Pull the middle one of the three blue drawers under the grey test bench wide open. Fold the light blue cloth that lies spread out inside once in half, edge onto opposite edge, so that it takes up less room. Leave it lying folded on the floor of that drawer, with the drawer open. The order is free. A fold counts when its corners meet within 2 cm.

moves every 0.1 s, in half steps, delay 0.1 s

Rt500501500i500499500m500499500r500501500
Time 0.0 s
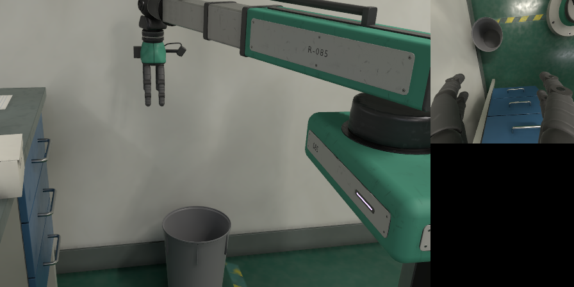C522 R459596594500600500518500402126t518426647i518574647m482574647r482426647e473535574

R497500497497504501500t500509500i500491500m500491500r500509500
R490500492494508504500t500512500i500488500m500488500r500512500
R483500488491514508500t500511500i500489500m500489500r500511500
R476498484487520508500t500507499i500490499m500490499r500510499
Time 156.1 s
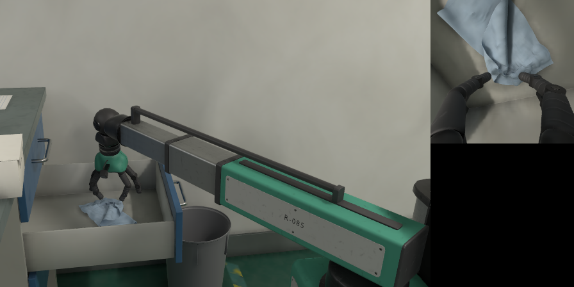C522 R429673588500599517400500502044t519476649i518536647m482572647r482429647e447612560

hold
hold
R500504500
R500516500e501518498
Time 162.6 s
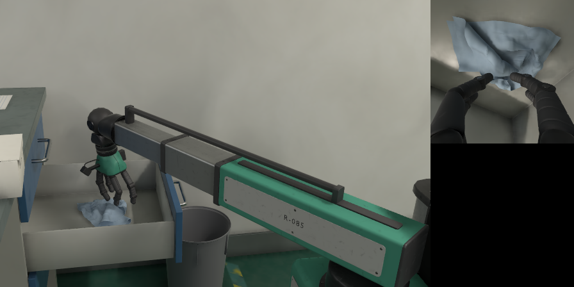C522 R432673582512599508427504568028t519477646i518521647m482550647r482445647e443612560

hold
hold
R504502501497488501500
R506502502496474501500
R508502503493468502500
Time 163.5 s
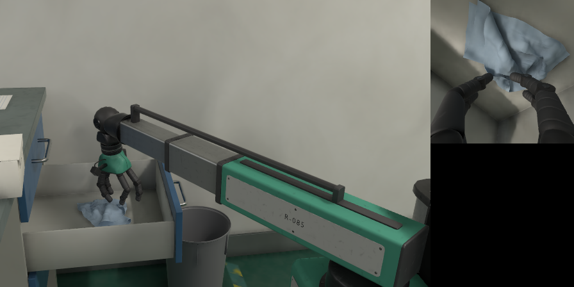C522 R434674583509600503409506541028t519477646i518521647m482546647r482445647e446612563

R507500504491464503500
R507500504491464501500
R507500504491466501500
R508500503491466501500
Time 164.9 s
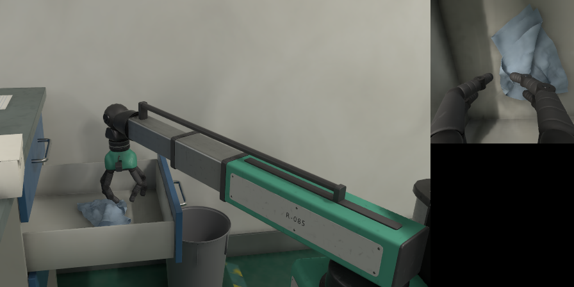C522 R437674584506600493401505484028t519477646i518521647m482546647r482445647e450612570

R500534500e502534501
R500532500e502532501
R500518500e500518500
hold
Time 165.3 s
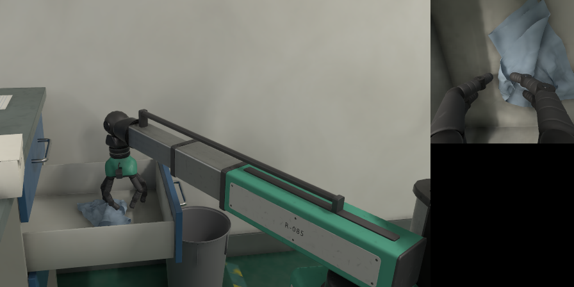C522 R437680584506600493401505484028t519477646i518521647m482546647r482445647e450619570

Rm500501502
Rm500500503
Rm500498503
Rt500502500i500497500m500498503
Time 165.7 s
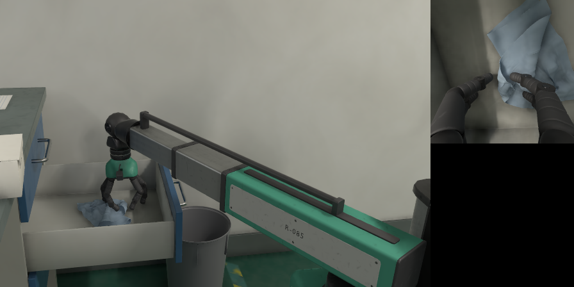C522 R437680584504600494401503484028t519477646i518521647m482546646r482445647e451619570

Rt500518498i500484495m500499503
Rt500520496
Rt500520495i500485494m500501502
Ri500488495m500502501
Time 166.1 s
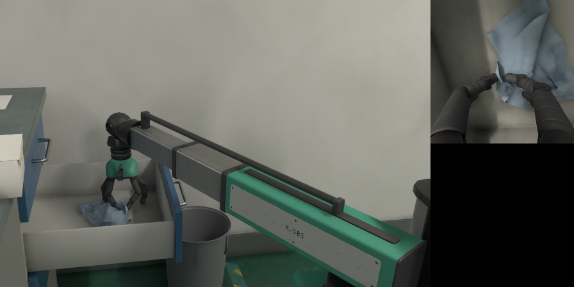C522 R437680584503600494401502484002t519492645i518509643m482545647r482445647e452619569

Rm500503501
Rm500504501
Rm500504500
Rm500504500
hold
Rm500504501
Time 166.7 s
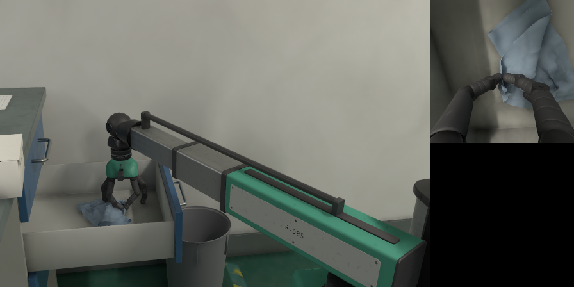C522 R437680584504600494401503484000t519495645i518509644m482546646r482445647e452619569

Rm500503502
Rm500501502
Rt500499500i500499502m500499503
Rt500485502i500507503m500498503
Rt500486502
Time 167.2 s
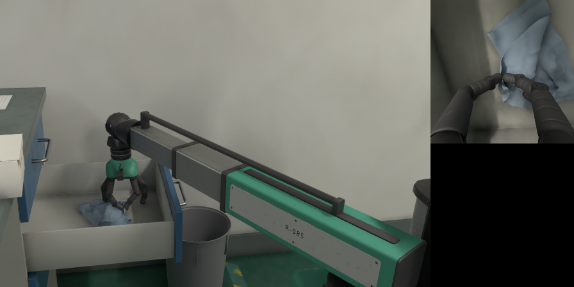C522 R437680584504600494401503484000t519493645i518509645m482546646r482445647e452619569

hold
Rm500500502
Rm500501502
Rm500502501
Rm500503501
Rm500504501
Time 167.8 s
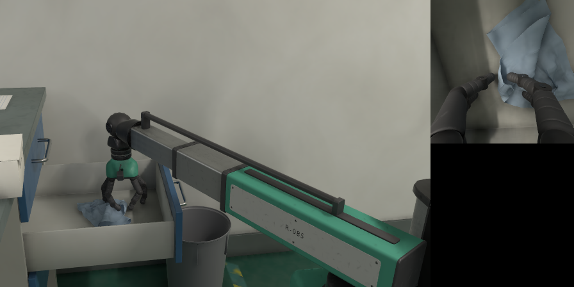C522 R437680584503600494401502484019t519481647i518516646m482546646r482445647e452619569

Rm500504501
Rm500504501
Rm500504501
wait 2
R499504502505498497500m500503502
R497504501513494504500
R497502501513494504500m500502502
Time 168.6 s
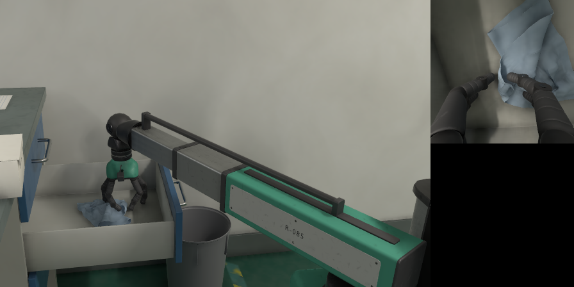C522 R437680584502600497401501483019t519481647i518516646m482546646r482445647e452619568

hold
Rm500501500
R499500502501500496500m500499499
hold
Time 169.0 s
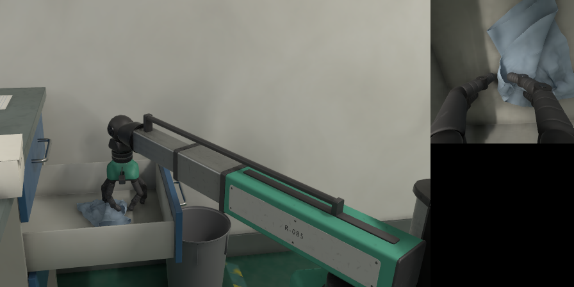C522 R437681584500600502402500481019t519481647i518516646m482547647r482445647e454619565

hold
hold
hold
R500502500
hold
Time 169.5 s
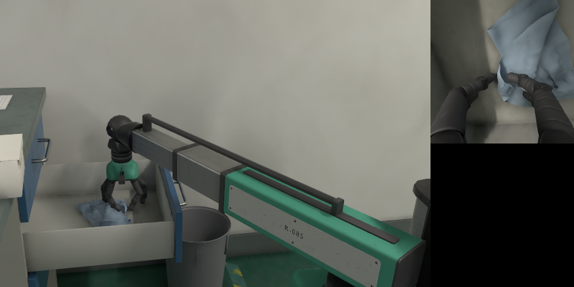C522 R437681584501600502402501481019t519481647i518516646m482546647r482445647e454619565

hold
Ri500498501
Rt500503500i500485494
Rt500522494i500484493
Ri500487494
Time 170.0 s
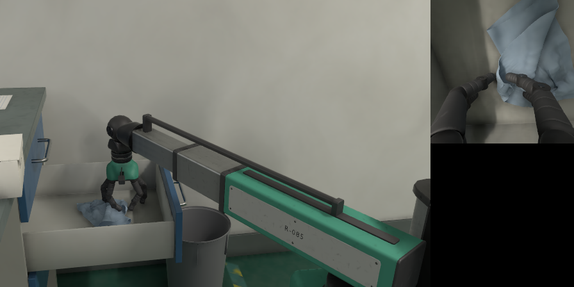C522 R437681584501600502402501481014t519481647i518511645m482546646r482445647e454619565

hold
hold
hold
hold
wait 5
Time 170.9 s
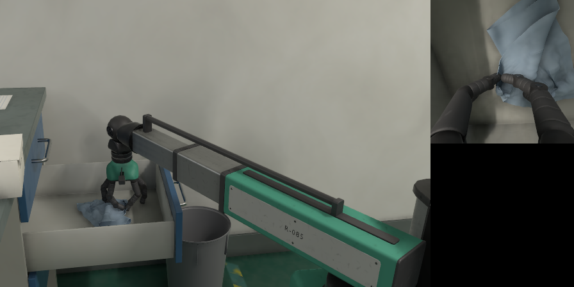C522 R437681584500600503402501481000t519492646i518506642m482546646r482445647e454619565

hold
hold
hold
hold
